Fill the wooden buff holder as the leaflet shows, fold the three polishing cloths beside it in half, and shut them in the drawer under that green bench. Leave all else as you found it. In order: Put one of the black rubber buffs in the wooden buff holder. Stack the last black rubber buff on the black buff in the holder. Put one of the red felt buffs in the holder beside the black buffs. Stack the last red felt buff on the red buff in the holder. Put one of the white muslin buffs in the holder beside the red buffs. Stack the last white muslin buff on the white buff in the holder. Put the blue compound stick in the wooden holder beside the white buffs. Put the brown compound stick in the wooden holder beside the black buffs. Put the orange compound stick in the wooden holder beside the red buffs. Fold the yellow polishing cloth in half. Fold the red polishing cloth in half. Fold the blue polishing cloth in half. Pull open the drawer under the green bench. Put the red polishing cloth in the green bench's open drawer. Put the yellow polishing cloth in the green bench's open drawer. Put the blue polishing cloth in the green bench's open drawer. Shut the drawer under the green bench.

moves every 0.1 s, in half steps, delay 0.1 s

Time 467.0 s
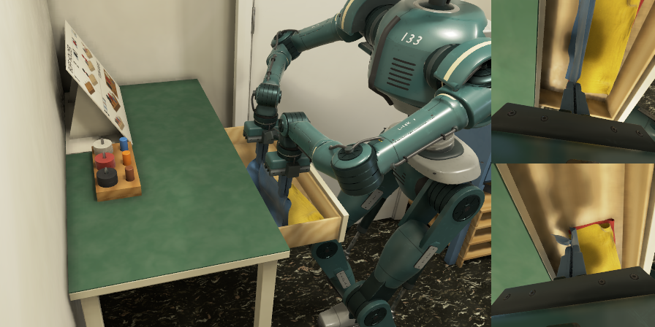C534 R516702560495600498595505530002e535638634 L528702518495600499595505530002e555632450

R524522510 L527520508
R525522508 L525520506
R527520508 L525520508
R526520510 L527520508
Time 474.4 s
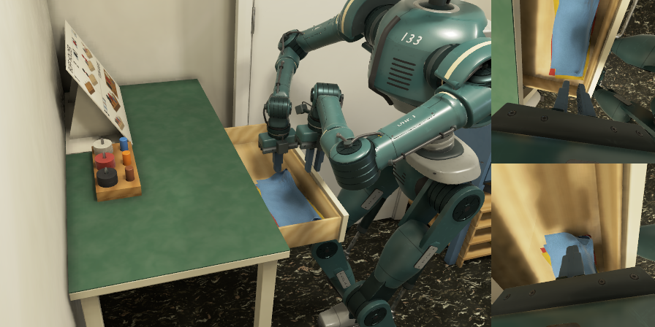C534 R529714567505600502595495530000e540639638 L546684524495600498595505530016e552628450

R503504503
R503508503
R503510503
R503510503
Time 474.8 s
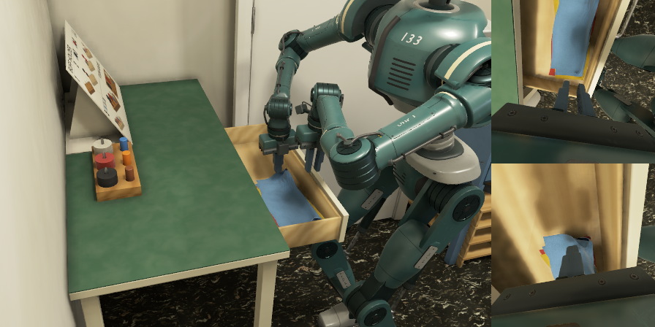C534 R529715568505600502595495530000e541639638 L546684524495600498595505530016e552628450

R503508503
R505508504
R507508504
R507508504
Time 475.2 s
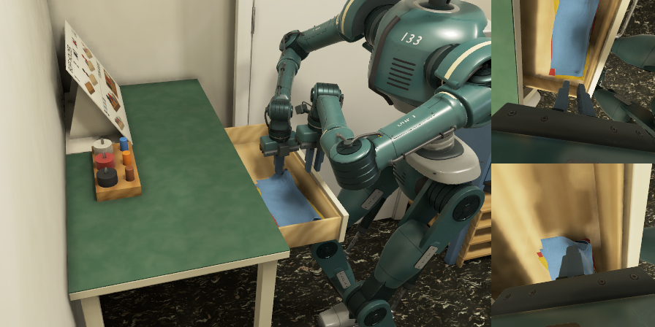C534 R530717569505600502595495530000e541640638 L546684524495600498595505530016e552628450

R507506504
R510506503
R511504504
R511504504
